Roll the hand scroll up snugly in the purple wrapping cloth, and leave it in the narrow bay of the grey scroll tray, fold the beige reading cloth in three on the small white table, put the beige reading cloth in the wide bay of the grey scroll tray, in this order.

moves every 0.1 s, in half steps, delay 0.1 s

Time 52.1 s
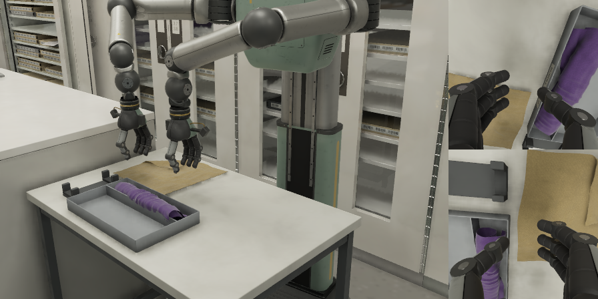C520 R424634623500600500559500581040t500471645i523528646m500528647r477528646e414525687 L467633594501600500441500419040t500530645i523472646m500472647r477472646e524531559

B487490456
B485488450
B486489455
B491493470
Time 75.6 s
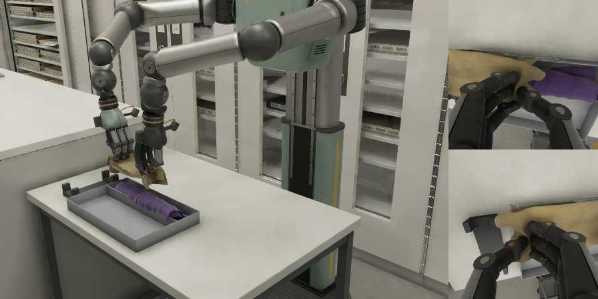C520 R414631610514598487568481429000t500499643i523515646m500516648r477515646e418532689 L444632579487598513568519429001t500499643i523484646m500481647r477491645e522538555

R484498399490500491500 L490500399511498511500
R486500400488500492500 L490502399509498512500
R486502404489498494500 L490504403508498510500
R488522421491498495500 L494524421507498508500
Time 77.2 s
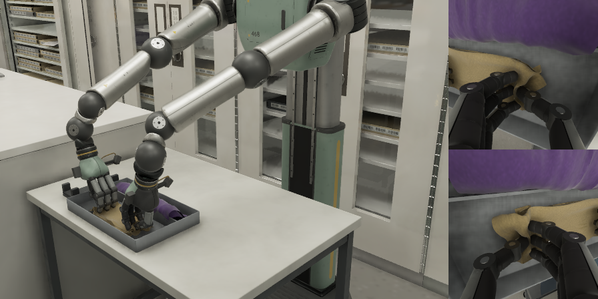C520 R407657576524594476566466433000t500499643i523515646m500517647r477515646e446557640 L439658546475594524566534433001t500499642i523484646m500481647r477492645e517558571

hold
hold
R507506506 L510504503
R505506507t500498500i500502500m500494498r500501500 L511506500t500502500i500498500m500504499r500498501e503498492
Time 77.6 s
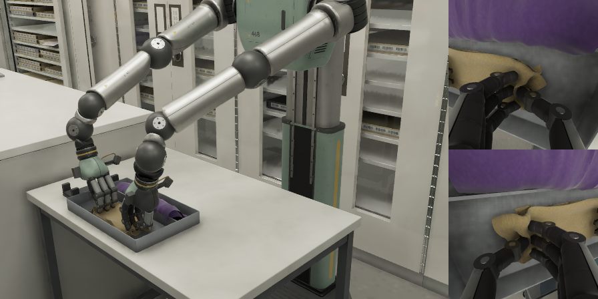C520 R407657576524594476566466433000t500499643i523515646m500517647r477515646e447557640 L439658545475594524566534433001t500499642i523484646m500481647r477491645e517559571

R504506509t500485502i500507501m500503499r500507501 L511506500t500516503i500493501m500498500r500489502e507494484
R504504509t500474503i500512501m500510499r500511501 L513504499t500526503i500489501m500492500r500483502e507494484
R502504510t500471503i500511501m500511500r500511501 L514504499t500528503i500490501m500491500r500483501e504498490
R499502513t500468504m500510500r500508500 L514504499t500532503i500493500m500492500r500485500e504502494
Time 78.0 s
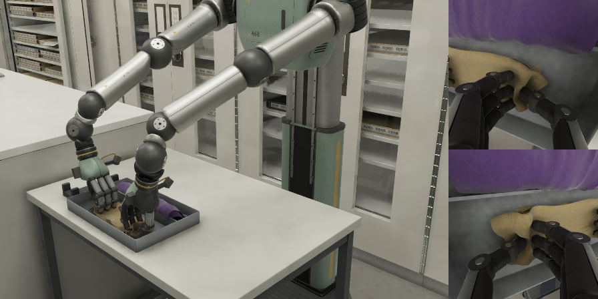C520 R407657576524594475566465434010t500494641i523523647m500522647r477523647e446557640 L439658545475594524566535433012t500506641i523477647m500477647r477480647e518557569

Rt500467504m500504500r500504500 L514504497t500533503i500497500m500495500r500493500e505504496
R497504514t500467504 L516504496t500533503m500499500r500498500
R497506514t500468504 L515506494t500532503r500501500
R497508514t500469504 L515508494t500530503
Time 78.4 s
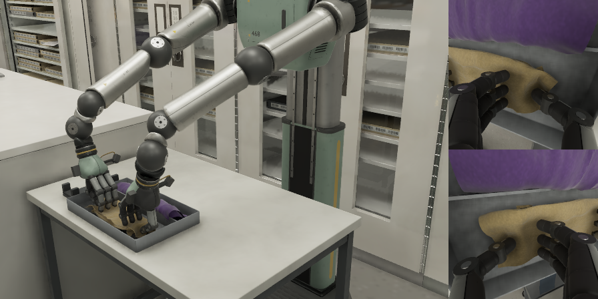C520 R406656577524594475566465434033t500478641i523528647m500528647r477528647e446556640 L440656544475594524566535433035t500524641i523472647m500471647r477471647e518555566

R496508517t500470504 L515508494t500528503
R494506517t500470504 L517504493t500527503e504506499
R496488517t500471504 L515488494t500525504e507490484
R496466517t500481504i500499500m500499500r500499500 L514468497t500507504i500501500m500502500r500501500e515470462
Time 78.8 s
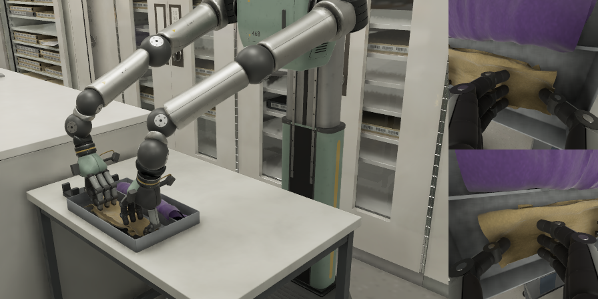C520 R406655577524594476566466434040t500471643i523528647m500528647r477528647e445556641 L440655544475594524566534433044t500533642i523472647m500471647r477472647e519554566

R497446514t500501501i500497499m500498499r500498499 L512446497t500494501i500503499m500503499r500503499e522454448
R506428510t500519498i500496499m500496499r500496499 L510426503t500481498i500505499m500505499r500505499e524444447
R514418520t500499499i500501500m500501500r500501500 L523416508t500501499i500499500m500499500r500499500
R520416535t500496500 L536416516t500503500r500498501
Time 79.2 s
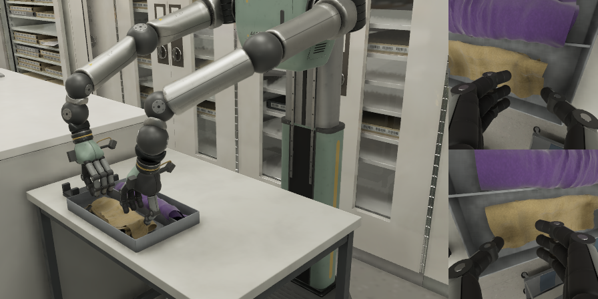C520 R405643579524594476566466433042t500466645i523525646m500526646r477526646e436547648 L442644543476594524566534433040t500532645i523475646m500475646r477475646e524544554

R526420554t500495500 L553420524t500503501
R532426565t500504500 L563426529t500495500
R528442555 L557442525t500495500
R522460539t500505500 L542462518t500495500
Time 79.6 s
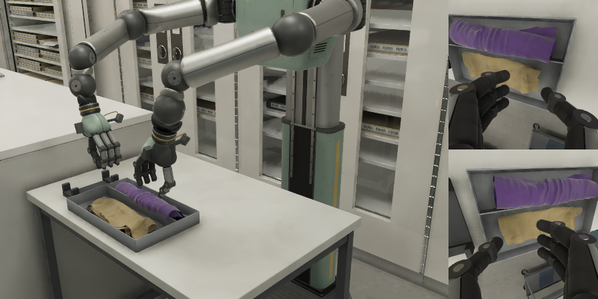C520 R409627591523594476566466433048t500462645i523527647m500528646r477528646e423538671 L453627548475594523566534433044t500534645i523472646m500472647r477472647e540532539

R512480519t500505500 L521482509t500498500i500501500m500501500r500501500
Rt500505500 L508494503t500495499i500503500m500503500r500503499
R504500500t500503499i500499500m500499500r500499500 L503500501t500499500i500500501m500501500r500500499
Rt500505499i500498500m500497500r500497500 Lt500499500i500499500m500499500r500499500
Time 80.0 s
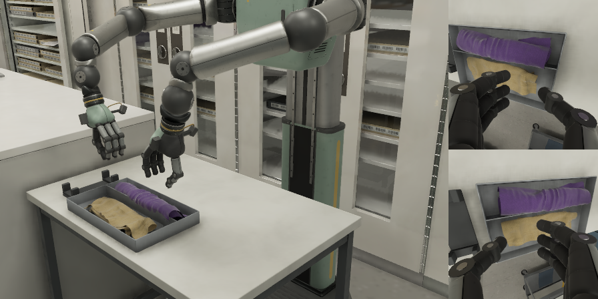C520 R411623594524594476566466433043t500467645i523528647m500528646r477528646e420536678 L457623549476594524566534433039t500530645i523474646m500474647r477473646e546530535

Rt500501500i500501500m500500501r500501500
Rt500501500i500501500m500501500r500501500
R503498501
Rt500501500
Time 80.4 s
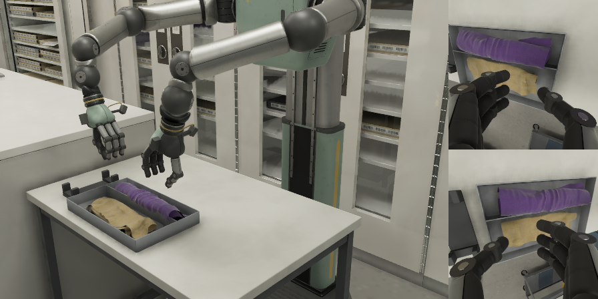C520 R411623594524594476566466433040t500470645i523528647m500528647r477528646e420536678 L457623549476594524566534433040t500530645i523472646m500472647r477472647e546530535

hold
hold
hold
hold
